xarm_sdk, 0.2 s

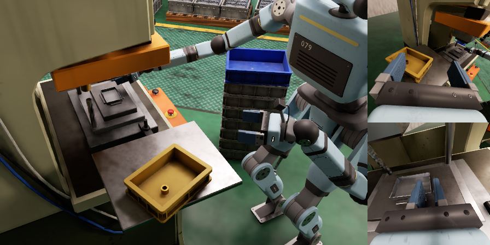R 721 -726 935, 97 -7 -23, -7 -100 0, 22. L 620 178 1255, 71 -70 -7, -70 -71 -6, 94. Camera 1164 782 1940, -37 -67 -65, -87 49 0
right.set_servo_cartesian([720.7, -726.1, 935.3, 179.4, -76.7, -3.5])
right.set_gripper_position(199)
left.set_servo_cartesian([620.2, 178.4, 1255.1, -139.8, -84.8, -84.5])
left.set_gripper_position(850)

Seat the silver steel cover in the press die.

right.set_servo_cartesian([670.5, -722.4, 943.4, 179.2, -72.2, -2.5])
right.set_gripper_position(516)
left.set_servo_cartesian([620.3, 178.9, 1254.9, -140.1, -84.8, -84.2])
